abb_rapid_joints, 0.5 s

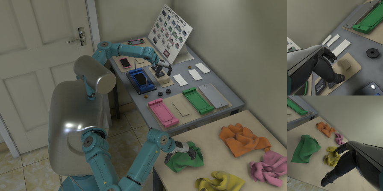R joints 140 84 -92 123 87 -86 39, 474 -370 193, 0 0 -100, 100 0 0, 96, tips 15 -12 123, 21 106 124, 4 106 125. L joints 109 66 -91 98 66 -65 47, 622 386 54, -1 0 -100, -98 -17 1, 59, tips 15 -10 124, 21 -84 125, 4 -84 125. Torso joints 157. Base. Camera 163 -1114 1318, 15 72 -68, 97 -23 -2
T_ROB_R: MoveAbsJ [139.7,83.9,-92.0,122.7,86.8,-85.8,38.9], vmax, fine, tool0;
T_ROB_R: g_MoveTo 96.0;
T_ROB_R: Set_thumb [15.0,-12.0,123.1];
T_ROB_R: Set_index [21.2,105.6,124.3];
T_ROB_R: Set_middle [4.0,106.3,125.3];
T_ROB_L: MoveAbsJ [108.8,66.3,-90.5,97.9,65.6,-65.1,47.0], vmax, fine, tool0;
T_ROB_L: g_MoveTo 59.3;
T_ROB_L: Set_thumb [14.9,-9.6,124.3];
T_ROB_L: Set_index [20.9,-83.9,125.4];
T_ROB_L: Set_middle [4.0,-83.8,125.4];
Set_torso [156.9];
Set_base [0.0,0.0,0.0];

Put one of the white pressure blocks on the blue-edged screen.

T_ROB_R: MoveAbsJ [139.7,84.0,-92.1,122.8,86.8,-85.7,38.9], vmax, fine, tool0;
T_ROB_L: MoveAbsJ [107.5,46.1,-90.5,68.3,69.0,-60.3,38.3], vmax, fine, tool0;
T_ROB_L: g_MoveTo 59.2;
T_ROB_L: Set_thumb [14.7,-9.8,124.0];
T_ROB_L: Set_index [20.9,-84.0,125.4];
T_ROB_L: Set_middle [4.0,-84.3,125.4];
